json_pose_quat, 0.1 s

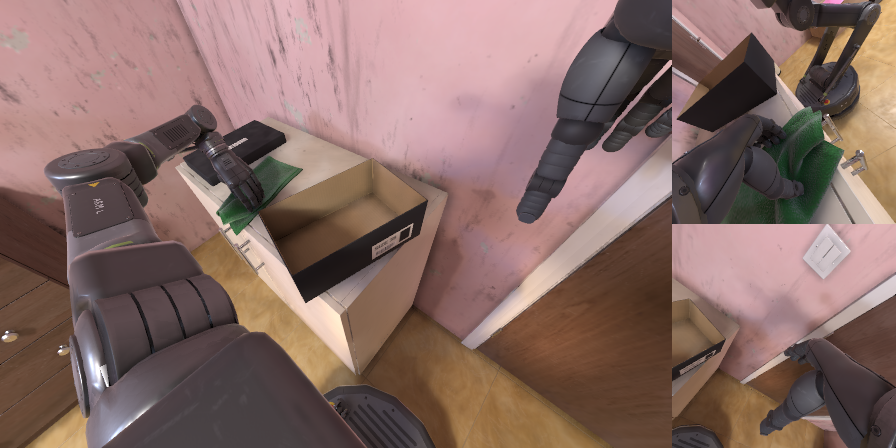R 365 52 343, 0 0 -100, 100 0 0, 96, tips 15 -12 123, 21 106 124, 4 106 125, -13 107 122, -28 104 102. L 283 643 20, 0 0 -100, 3 100 0, 71, tips 15 -4 125, 21 -90 126, 4 -88 126, -13 -89 123, -28 -91 108. Camera 130 60 483, 41 50 -76, 68 -72 -11
{"right": {"position": [0.365, 0.052, 0.343], "rotation": [0.000, -0.707, -0.708, 0.001], "gripper": 0.096, "thumb": [0.015, -0.012, 0.123], "index": [0.021, 0.106, 0.124], "middle": [0.004, 0.106, 0.125], "ring": [-0.013, 0.107, 0.122], "little": [-0.028, 0.104, 0.102]}, "left": {"position": [0.283, 0.643, 0.020], "rotation": [0.001, -0.017, -1.000, -0.001], "gripper": 0.071, "thumb": [0.015, -0.004, 0.125], "index": [0.021, -0.090, 0.126], "middle": [0.004, -0.088, 0.126], "ring": [-0.013, -0.089, 0.123], "little": [-0.028, -0.091, 0.108]}}

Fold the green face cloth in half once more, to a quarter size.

{"right": {"position": [0.366, 0.052, 0.343]}, "left": {"position": [0.283, 0.643, 0.018], "rotation": [0.001, -0.018, -1.000, -0.001], "gripper": 0.091, "thumb": [0.015, 0.007, 0.123], "index": [0.021, -0.100, 0.124], "middle": [0.004, -0.100, 0.124], "ring": [-0.013, -0.097, 0.121], "little": [-0.028, -0.095, 0.107]}}
